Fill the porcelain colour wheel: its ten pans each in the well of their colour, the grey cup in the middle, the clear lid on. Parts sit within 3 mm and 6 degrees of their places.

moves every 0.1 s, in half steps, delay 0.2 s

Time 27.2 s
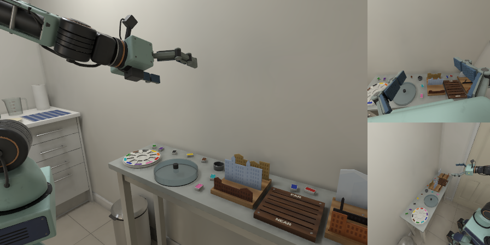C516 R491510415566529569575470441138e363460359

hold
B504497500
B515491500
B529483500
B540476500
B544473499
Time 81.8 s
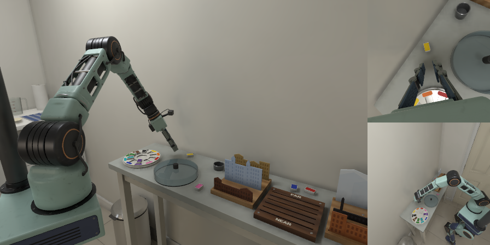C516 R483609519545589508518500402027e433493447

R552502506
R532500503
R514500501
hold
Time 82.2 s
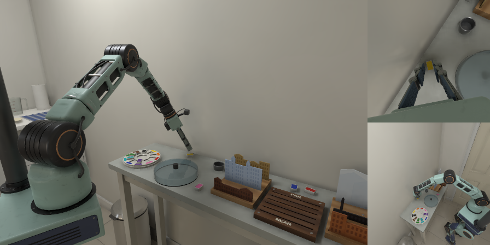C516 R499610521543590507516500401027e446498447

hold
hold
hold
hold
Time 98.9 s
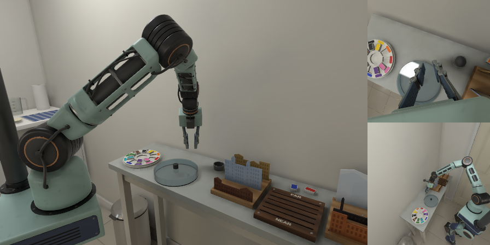C516 R505594489501594535600501493027e489491386

R601482475497532500500
R604486475497534500500
R600492476498534499500
R600502476498534499500
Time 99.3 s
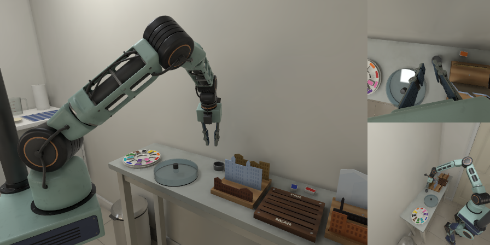C516 R528590484510594532595500468027e490492386

R599518478498532499500
R592540480498530499500
R578560481498528499500
R556578486498524499500
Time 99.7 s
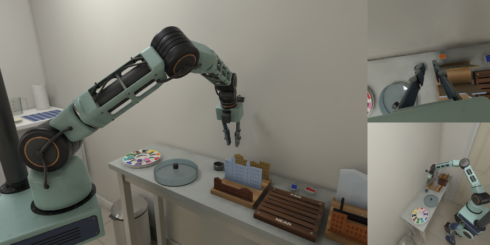C516 R550590479517595527584501446027e493498389

R529574493500516500500
R513558497501508498500
R504536498500504497500
R500516500
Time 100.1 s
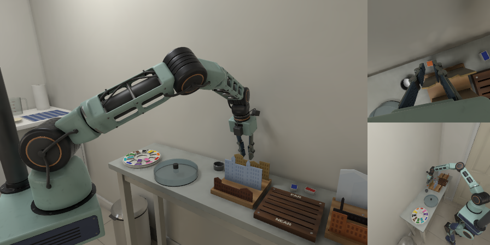C516 R563605476520595523573501432027e498509394

hold
hold
hold
hold
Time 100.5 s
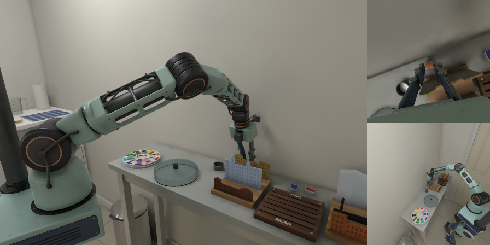C516 R564610476522595522572500430027e499511395

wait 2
R502510501500502500519
R502522501
R502532501500502500500
R500530500
R499524502
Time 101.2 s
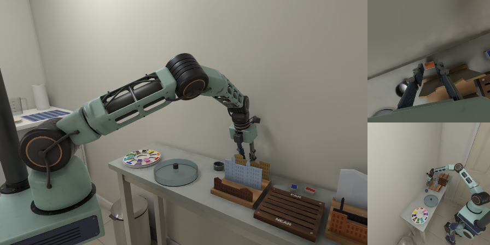C516 R564612476522595522571500430040e499512396

R499518502
hold
R501502498
hold
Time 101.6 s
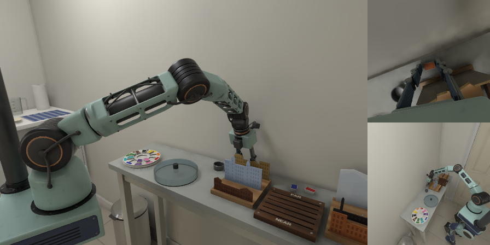C516 R564618476522595522571500430046e500515397

hold
R500500500500500500483
hold
hold
